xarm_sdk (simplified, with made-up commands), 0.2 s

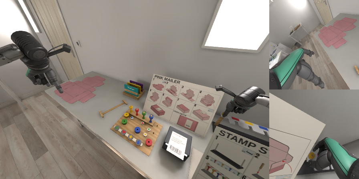R 562 -469 133, 1 1 -100, 69 -73 0, 20, tips 15 22 125, 15 71 126, 6 43 73, -10 41 63, -21 39 57. L 427 452 327, 1 0 -100, -42 -91 -1, 96, tips 15 12 123, 24 -106 124, 6 -107 125, -10 -40 66, -21 -39 59. Base. Head 9 31. Camera 120 13 572, 80 13 -58, 15 -99 -1
right.set_servo_cartesian([562.1, -468.7, 132.7, -180.0, -0.9, 43.4])
right.set_gripper_position(180)
right.move_thumb(15.0, 21.9, 124.8)
right.move_index(15.2, 71.5, 125.8)
right.move_middle(6.0, 42.9, 73.1)
right.move_ring(-9.7, 40.6, 63.4)
right.move_little(-21.2, 39.4, 56.7)
left.set_servo_cartesian([426.8, 451.7, 327.4, -179.7, -0.5, -24.6])
left.set_gripper_position(850)
left.move_thumb(15.3, 12.4, 122.9)
left.move_index(23.7, -106.2, 124.1)
left.move_middle(6.3, -106.7, 125.1)
left.move_ring(-10.0, -39.9, 66.0)
left.move_little(-21.2, -38.9, 59.3)
base.move(0.0, 0.0, 0.0)
head.move(8.6, 31.5)

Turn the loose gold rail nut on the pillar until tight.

right.set_servo_cartesian([561.3, -468.9, 140.3, -179.9, -0.8, 43.3])
right.set_gripper_position(177)
right.move_thumb(15.2, 22.0, 124.8)
right.move_index(15.1, 70.8, 125.8)
right.move_middle(5.8, 43.1, 73.5)
right.move_ring(-9.7, 40.6, 65.4)
right.move_little(-21.5, 39.5, 58.0)
left.set_servo_cartesian([426.8, 451.6, 327.5, -179.7, -0.5, -24.6])
left.move_thumb(16.2, 12.3, 122.8)
left.move_index(23.8, -106.2, 124.2)
left.move_middle(5.5, -106.3, 125.0)
left.move_ring(-10.0, -39.9, 66.1)
left.move_little(-21.0, -38.9, 59.3)
head.move(8.5, 31.5)
